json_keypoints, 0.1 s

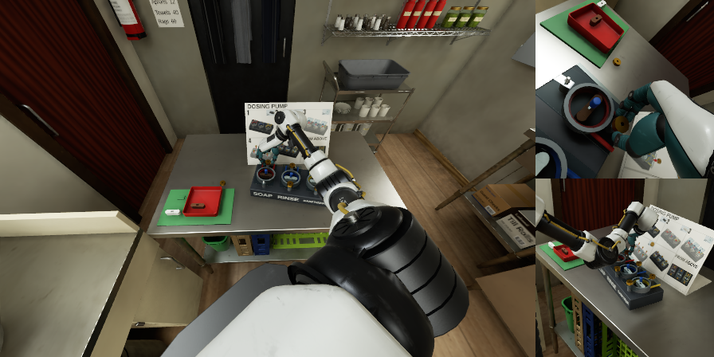R 498 -430 106, -1 -1 -100, 63 78 -1, 22, tips 16 28 124, 25 64 125, 6 65 124, -10 43 56, -22 42 51. Base. Head -40 50. Camera 52 -55 682, 49 -41 -77, -64 -77 0
{"arm": {"points": [499.2, -429.3, 225.8, 485.0, -446.4, 106.0, 511.0, -414.0, 105.5], "thumb": [15.5, 27.8, 124.0], "index": [24.6, 64.0, 125.3], "middle": [5.9, 64.8, 124.5], "ring": [-10.0, 43.0, 55.7], "little": [-21.8, 41.8, 50.9]}, "base": [0.0, 0.0, 0.000], "head": [-0.698, 0.872]}

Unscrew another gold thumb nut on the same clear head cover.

{"arm": {"points": [497.9, -430.4, 225.9, 474.4, -442.5, 106.0, 519.9, -418.7, 105.7], "thumb": [14.8, 23.1, 124.0], "index": [24.1, 70.1, 124.8], "middle": [5.9, 70.8, 124.9], "ring": [-10.0, 41.0, 58.2], "little": [-21.4, 39.9, 52.9]}}
